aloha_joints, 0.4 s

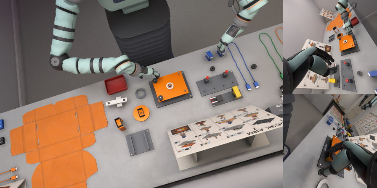R joints 46 45 -63 115 74 -61 14, 368 -41 65, 0 0 -100, 26 96 0, 62, tips 13 2 105, 18 76 105, 5 78 106. L joints 35 89 -28 117 123 -64 -7, 421 295 246, 1 0 -100, -55 84 -1, 17, tips 12 -25 104, 20 -54 106, 5 -54 106. Torso joints 279. Base. Camera 854 -46 1124, -36 -5 -93, 26 95 -15
[0.603, 1.560, -0.489, 2.040, 2.140, -1.109, -0.126, 0.21, 0.012, -0.025, 0.104, 0.020, -0.054, 0.106, 0.005, -0.054, 0.106, 0.805, 0.784, -1.097, 2.004, 1.289, -1.071, 0.252, 0.77, 0.013, 0.002, 0.105, 0.018, 0.076, 0.105, 0.005, 0.078, 0.106, 0.279, 0.000, 0.000, 0.000]

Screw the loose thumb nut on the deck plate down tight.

[0.605, 1.560, -0.489, 2.042, 2.138, -1.109, -0.123, 0.21, 0.011, -0.024, 0.104, 0.020, -0.054, 0.106, 0.005, -0.054, 0.106, 0.856, 0.787, -1.085, 1.957, 1.363, -1.067, 0.211, 0.76, 0.013, 0.001, 0.104, 0.018, 0.076, 0.105, 0.003, 0.075, 0.105, 0.279, 0.000, 0.000, 0.000]
